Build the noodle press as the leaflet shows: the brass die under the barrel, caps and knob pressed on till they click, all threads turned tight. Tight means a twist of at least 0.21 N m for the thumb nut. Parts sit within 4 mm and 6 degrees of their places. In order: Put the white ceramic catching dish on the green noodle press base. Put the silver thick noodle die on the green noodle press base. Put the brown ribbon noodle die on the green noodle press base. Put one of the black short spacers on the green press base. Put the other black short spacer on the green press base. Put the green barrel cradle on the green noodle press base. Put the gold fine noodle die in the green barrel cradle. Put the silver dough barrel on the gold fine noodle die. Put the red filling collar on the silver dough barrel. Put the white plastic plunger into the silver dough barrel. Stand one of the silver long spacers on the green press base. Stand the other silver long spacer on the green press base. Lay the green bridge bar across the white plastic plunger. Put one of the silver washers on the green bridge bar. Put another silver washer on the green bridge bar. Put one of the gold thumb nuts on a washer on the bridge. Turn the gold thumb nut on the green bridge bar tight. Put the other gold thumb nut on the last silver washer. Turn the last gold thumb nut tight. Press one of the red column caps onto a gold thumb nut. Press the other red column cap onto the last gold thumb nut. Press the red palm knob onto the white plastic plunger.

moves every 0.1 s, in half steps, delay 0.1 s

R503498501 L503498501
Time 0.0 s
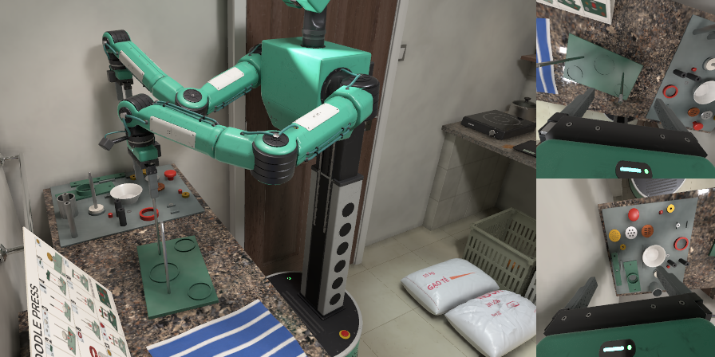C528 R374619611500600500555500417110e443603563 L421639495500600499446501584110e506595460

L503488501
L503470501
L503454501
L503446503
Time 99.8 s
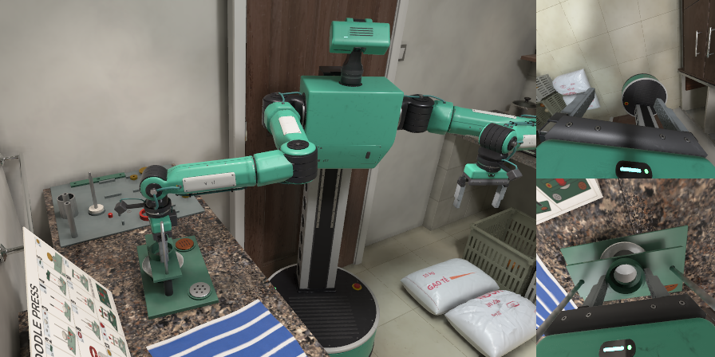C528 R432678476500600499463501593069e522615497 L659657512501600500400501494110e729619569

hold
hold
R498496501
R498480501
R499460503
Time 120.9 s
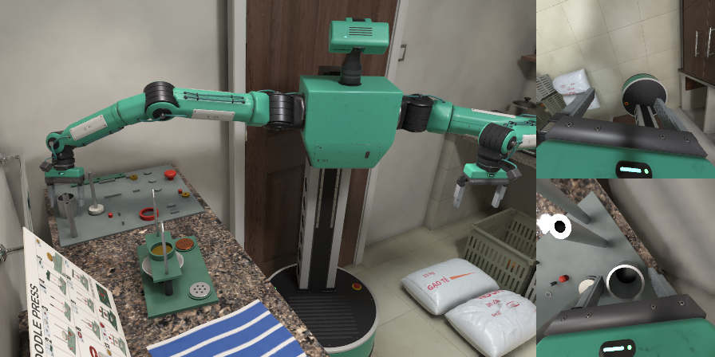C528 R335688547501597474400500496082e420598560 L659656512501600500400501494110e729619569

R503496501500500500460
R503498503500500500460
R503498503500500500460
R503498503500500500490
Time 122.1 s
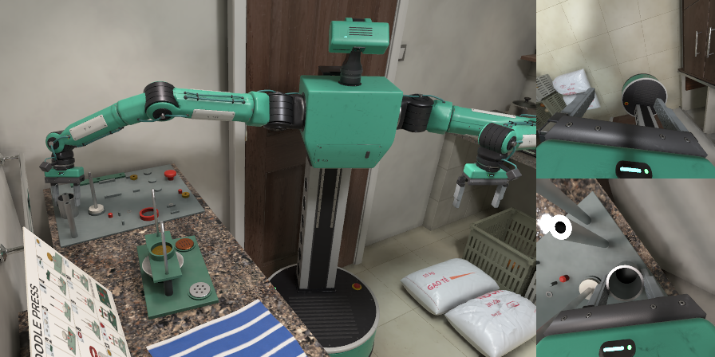C528 R335688547501597474400500496056e420598560 L659656512501600500400501494110e729619569

R503430501
R503414503
R504400501
R505394494500502500500
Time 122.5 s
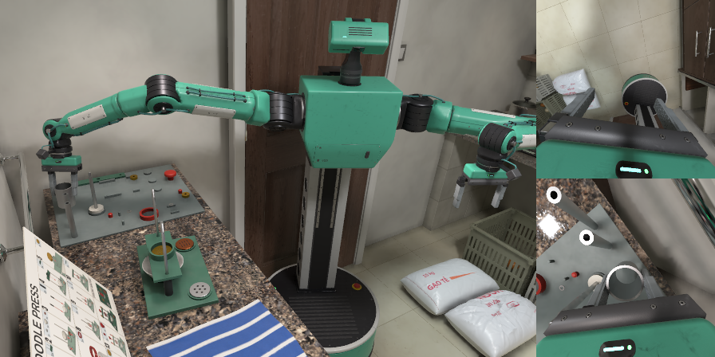C528 R335675547501597474400500496056e422591558 L659656512501600500400501494110e729619569

R510394484500506500500
R518398469500510500500
R529416447500516500500
R541442429499522498500
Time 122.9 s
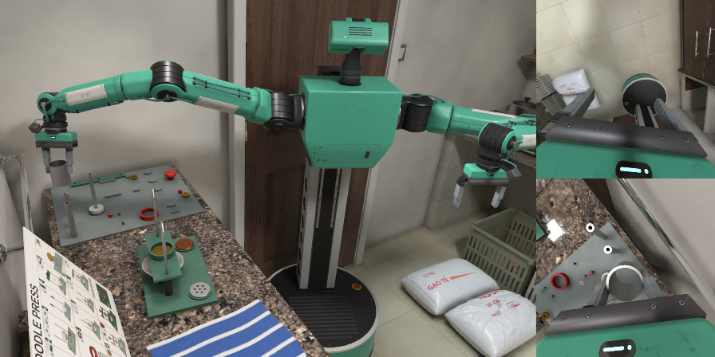C528 R337653543500597474400500500056e428580554 L659656512501600500400501494110e729619569

R549468415499526498500
R553490410500526500500
R560498412500526500500
R567498418500526500500
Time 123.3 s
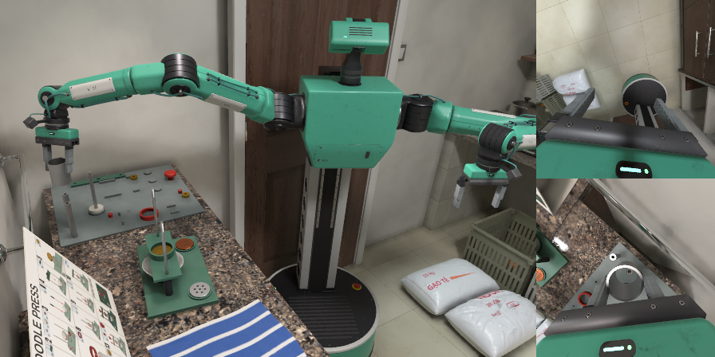C528 R347645526495597475402500519056e440572541 L659656512501600500400501494110e729619569

R574498422500526500500
R577498425500524500500
R581498431499524498500
R584498434499524498500
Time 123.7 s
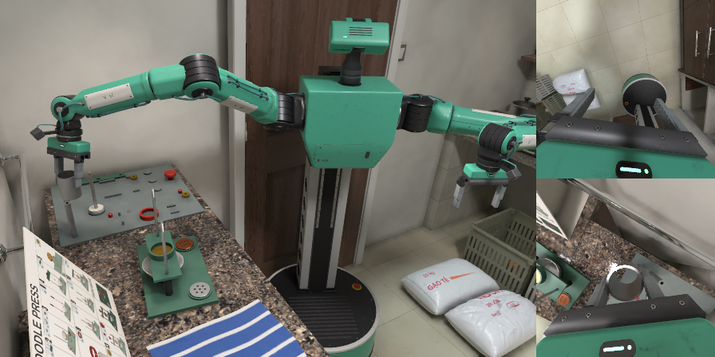C528 R362646507490597476407500538056e457569527 L659656512501600500400501494110e729619569

R588498439500522500500e590492453
R591498444500522500500e592494459
R595498449499522498500e595498462
R596498453500522500500e597504463
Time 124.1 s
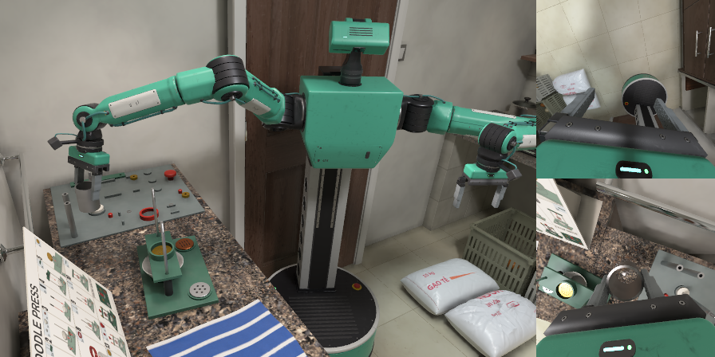C528 R381646493487597478415500553056e477567517 L659656512501600500400501494110e729619569

R598498457502522499500e601506468
R599498463501522497500
R601500468499520498500
R602506472500520500500
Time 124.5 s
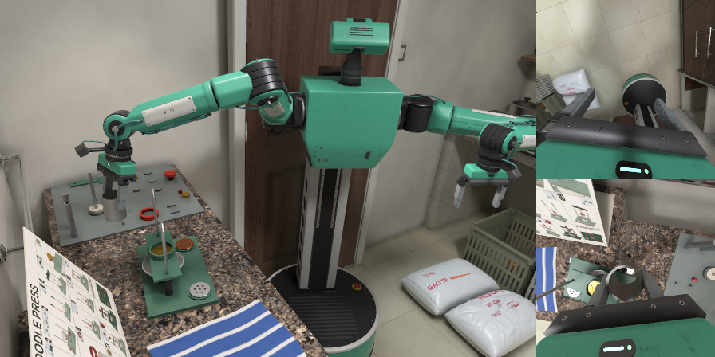C528 R403646483484597481426501567056e499567510 L659656512501600500400501494110e729619569

R599516475500520500500
R593528477499520498500
R572544482499514498500
R548554487500510500500
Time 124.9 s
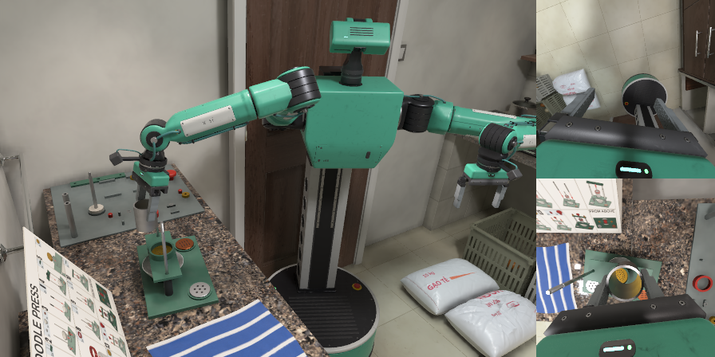C528 R425650477481597483437501578056e521571508 L659657512501600500400501494110e729619569

R524552497
R508540500
R501520502499500498500
hold
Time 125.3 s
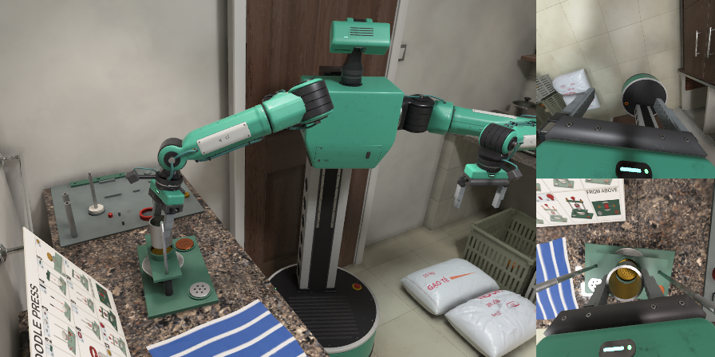C528 R432661475480597484441501581056e527577506 L659657512501600500400501494110e729619569

hold
hold
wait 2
R497500503
R495500504
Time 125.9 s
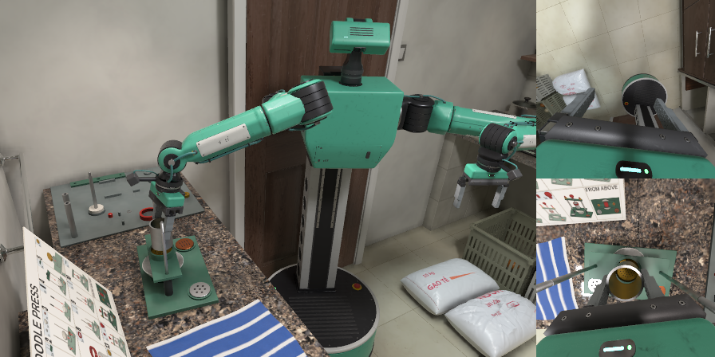C528 R432661475481597484441501581056e527577506 L659657512501600500400501494110e729619569

hold
hold
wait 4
R498500501
R498506501
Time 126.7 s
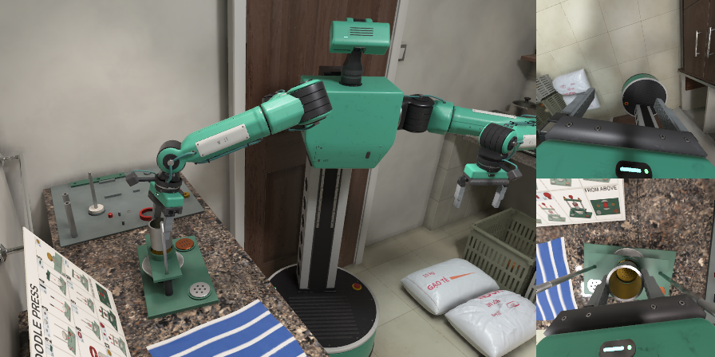C528 R432662475481597484441501581056e527578506 L659657512501600500400501494110e729619569

R496508501
R496508501
R499508503
R499508503
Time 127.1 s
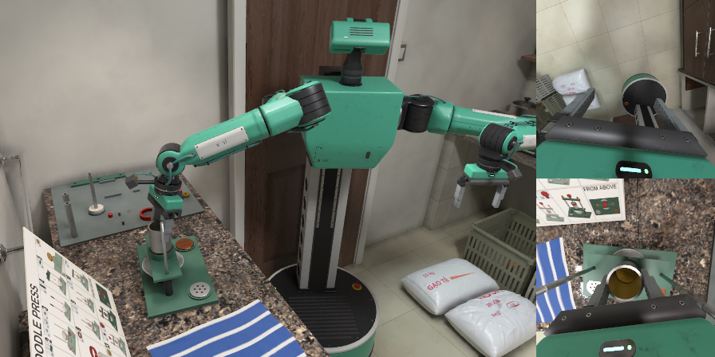C528 R431664475481597484441501581056e526578505 L659657512501600500400501494110e729619569

R499508503
R499508503
R499506503
R499506503
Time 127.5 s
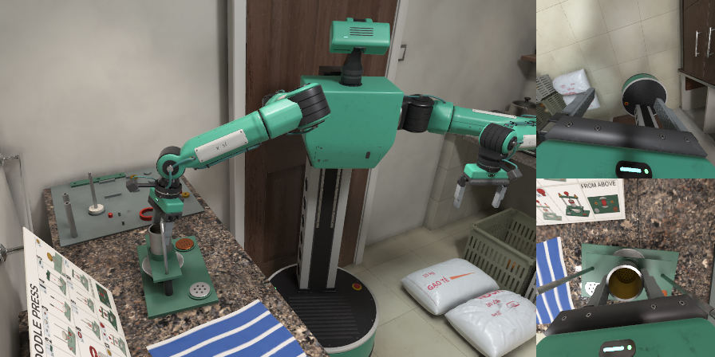C528 R431666475481597484441501581056e526580505 L659657512501600500400501494110e729619569

R499508503
R499508503
R499506503
hold
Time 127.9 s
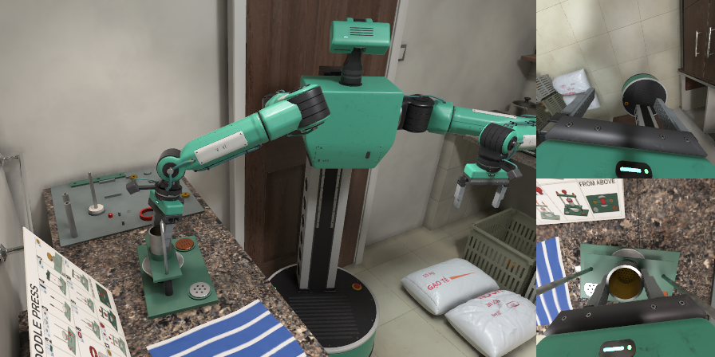C528 R431667475480597484441501581056e525580504 L659656512501600500400501494110e729619569

hold
hold
R498500501500500500500
hold
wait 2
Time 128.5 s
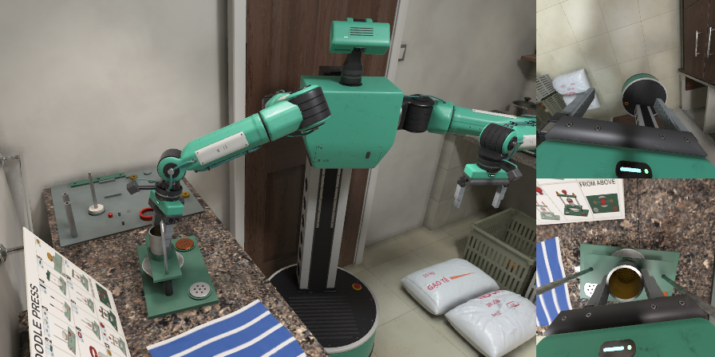C528 R431667475480597484441501581056e526581504 L659657512501600500400501494110e729619569

R499498503
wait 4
R499500503500500500528
hold
hold
hold
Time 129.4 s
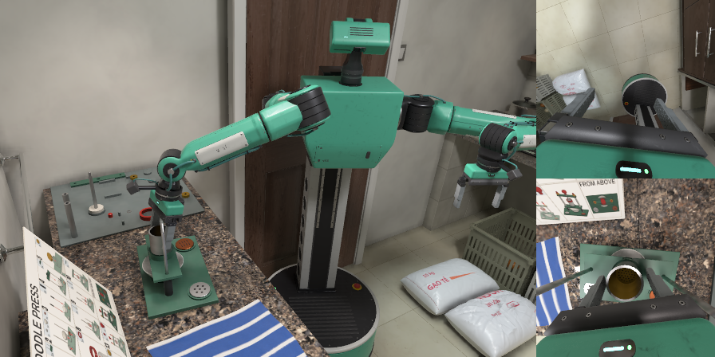C528 R431667475480597484441501581084e526581504 L659657512501600500400501494110e729619569

R499490503
R499472503
R499450503
R499428503
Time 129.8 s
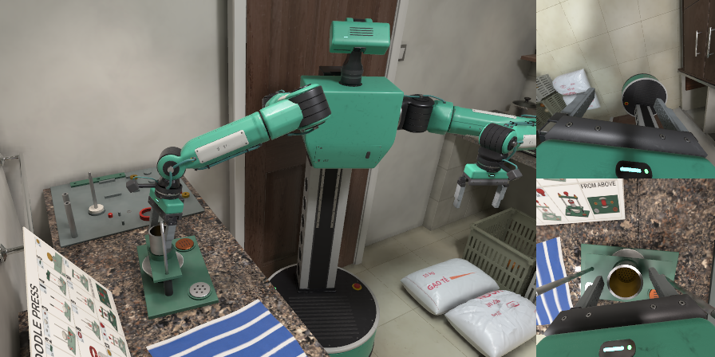C528 R431665475480597485441501581084e526580505 L659657512501600500400501494110e729619569

R492412507
R482402510499500498500
R461420523501502497500
R435456539
